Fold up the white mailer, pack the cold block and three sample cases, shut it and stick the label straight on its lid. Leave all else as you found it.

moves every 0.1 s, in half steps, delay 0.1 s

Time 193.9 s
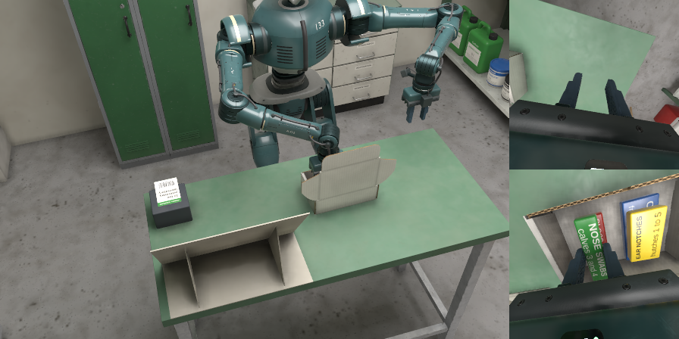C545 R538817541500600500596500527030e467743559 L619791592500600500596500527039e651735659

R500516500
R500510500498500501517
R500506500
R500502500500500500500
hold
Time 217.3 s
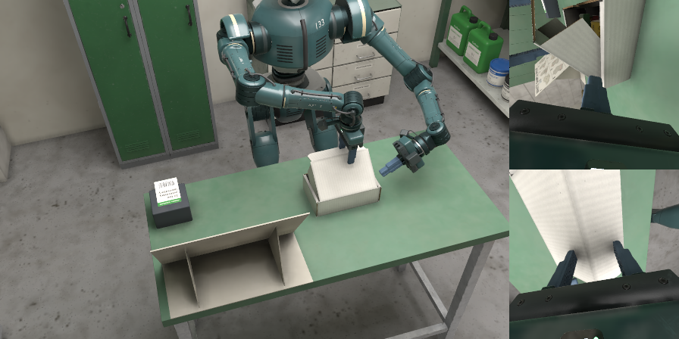C545 R554794553498600507472493596060e481730560 L584808540421551466558580487000e627779631

L507528441519490473500
L493530449516490476500
L468528463509494486500
L448526478504498494500
L447524491509500501500
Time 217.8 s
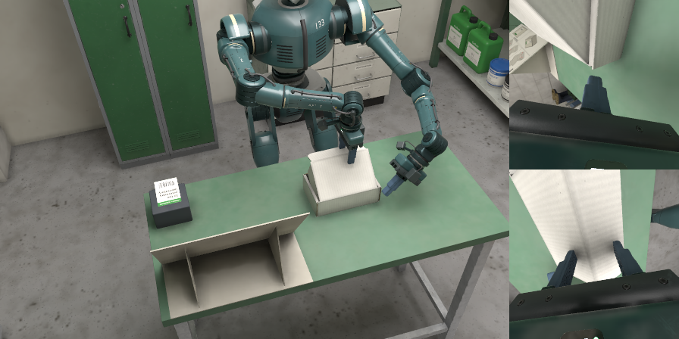C545 R554794553498600507472493596060e481730560 L582815527435570469573569502000e619775618

L460516503517500504500
L475506514525500507500
L487500520529500508500
L495500515519500505500
L499500507508500503500
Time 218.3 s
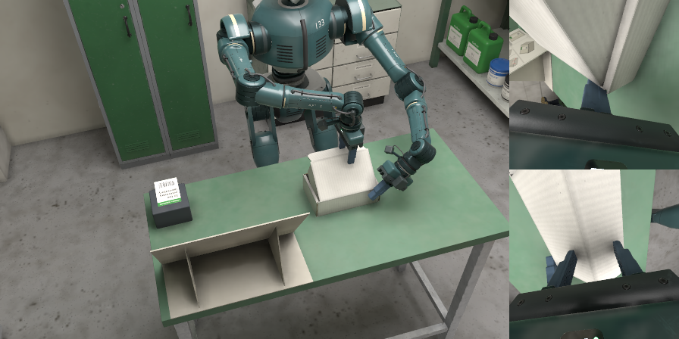C545 R554794553498600507472493596060e481730560 L574818529432571481570570514000e615774614

hold
hold
R502510495486500497500
R503520490474500493497
R504524490470500490500
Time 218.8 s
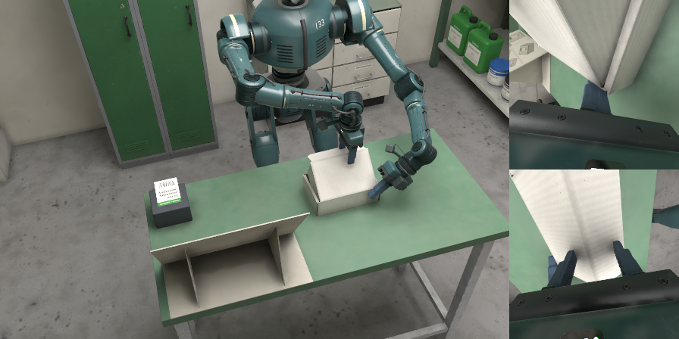C545 R554795553499600503472497596061e481729560 L574817529431571483569571517000e614774613

R504524488475500491500
R504524488480500493500
R504524488485500495500e504500500
R504524488e507500501
R503522486e509508501
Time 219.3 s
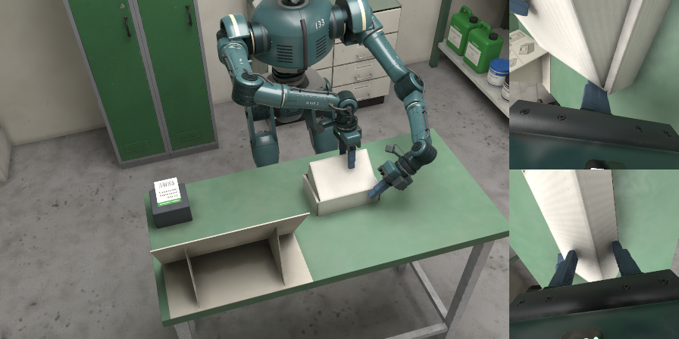C545 R555801550505598482473518594058e479729560 L574817529431571483569571517000e614774613

R504516490e504508500
R502508495e504504500
Re500502500
hold
hold
